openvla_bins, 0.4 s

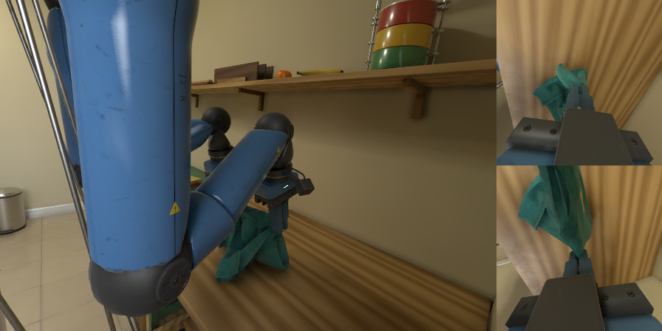R 73 139 542, 10 93 36, 75 -31 59, 7. L -59 93 678, 11 93 36, 75 -31 59, 5. Base. Camera 397, 8 -98 -21

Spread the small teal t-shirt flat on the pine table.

152 119 149 128 128 128 12 154 119 152 128 128 128 18 128 128 128
